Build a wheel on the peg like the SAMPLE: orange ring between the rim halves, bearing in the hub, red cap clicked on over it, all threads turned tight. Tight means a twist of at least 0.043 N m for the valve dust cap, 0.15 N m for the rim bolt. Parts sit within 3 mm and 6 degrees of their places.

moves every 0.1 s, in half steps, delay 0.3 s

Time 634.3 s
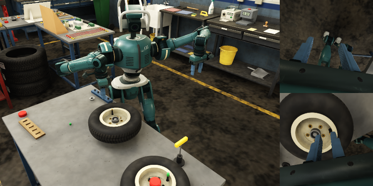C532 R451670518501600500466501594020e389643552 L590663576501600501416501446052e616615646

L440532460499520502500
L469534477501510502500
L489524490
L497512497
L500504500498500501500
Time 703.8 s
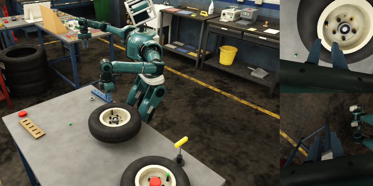C532 R385670716500600499594500535020e419643778 L456679523500600499539500408024e527637546

L480554623502552499500
L480554623502550499500
L480554623502550499500e451492500
L480556621502550499500
L480556615502548499500
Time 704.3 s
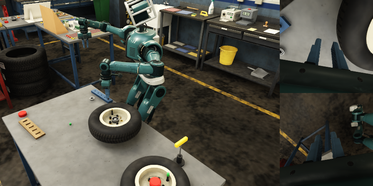C532 R385670716500600499594500535020e419643778 L451693555500600499493499400024e525639546

L484560599504542499500
L487562578502532501500
L494554547502520501500
L497540521502510501500
L500522506
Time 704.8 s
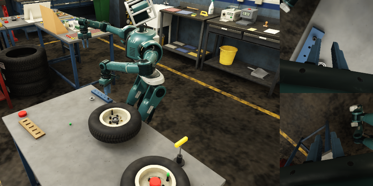C532 R385670716500600499594501535020e419643778 L446708586501600499450500413024e508639547

L501508502500500500500
hold
hold
L498514501
L499528502
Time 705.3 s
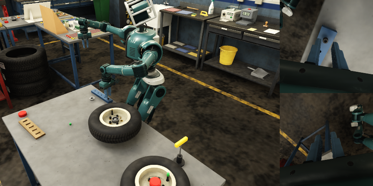C532 R385670716500600499594501535020e419643778 L445717593500600500442500418024e502642548

L499528502
L501520502
L501512502
L500504500500500500476
hold
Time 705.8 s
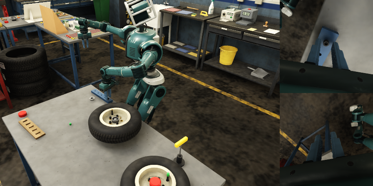C532 R385670716500600499594500535020e419643778 L445721593501600500442500418024e501644548

hold
L500500500
hold
hold
hold
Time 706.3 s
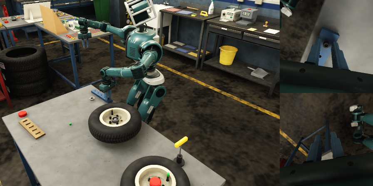C532 R385670716500600499594501535020e419643778 L445723593501600500442500418021e501644548

hold
L500498500
L500480500e504484499
L499456498
L494432485500498500500
L485420465500494500500
L471426429500488500500
